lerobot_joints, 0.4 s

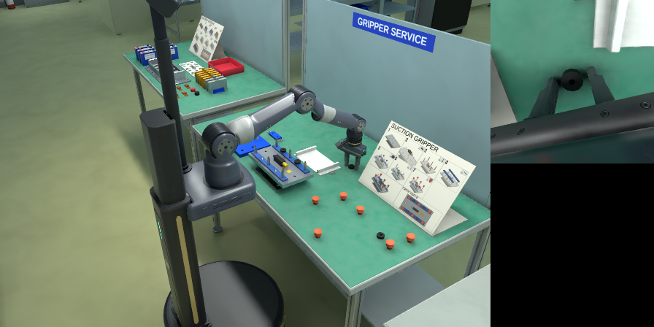R joints 2 82 36 0 63 -18, 701 -27 14, 0 0 -100, -26 96 0, 44. Torso joints 582. Base. Camera -480 -1325 1140, 37 76 -54, 88 -47 -5
{"j1.pos": 2.5, "j2.pos": 81.5, "j3.pos": 35.9, "j4.pos": 0.0, "j5.pos": 62.5, "j6.pos": -17.8, "grip.pos": 40, "t1.pos": 581.7, "forward.pos": 0.0, "left.pos": 0.0, "turn_left.pos": 0.0}

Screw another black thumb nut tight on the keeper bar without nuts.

{"j1.pos": 2.4, "j2.pos": 81.5, "j3.pos": 35.9, "j4.pos": -0.1, "j5.pos": 62.6, "j6.pos": -17.7, "grip.pos": 0, "t1.pos": 581.7, "forward.pos": 0.0, "left.pos": 0.1, "turn_left.pos": 0.0}
